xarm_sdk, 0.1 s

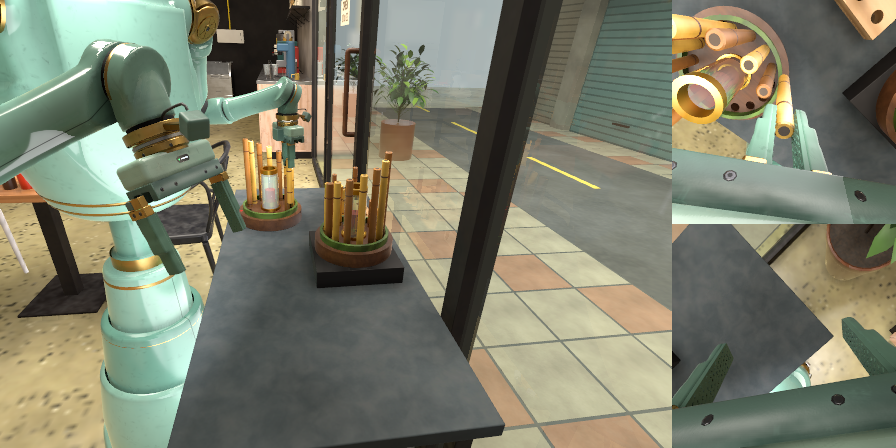R 417 -217 332, 40 0 -91, 0 -100 0, 110. L 164 452 224, 0 1 -100, 87 -49 0, 16. Base. Camera 721 -545 567, -33 84 -44, 93 38 3
right.set_servo_cartesian([416.6, -216.5, 332.4, -179.9, -23.8, -0.1])
right.set_gripper_position(850)
left.set_servo_cartesian([164.5, 451.7, 224.2, -179.8, -0.5, 60.7])
left.set_gripper_position(127)
base.move(0.0, 0.0, 0.0)

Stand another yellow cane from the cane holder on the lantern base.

right.set_servo_cartesian([416.5, -216.3, 332.7, -179.9, -23.9, -0.1])
left.set_servo_cartesian([139.5, 438.4, 219.9, -179.9, 0.0, 60.7])
left.set_gripper_position(0)
base.move(-0.2, -0.1, 0.0)
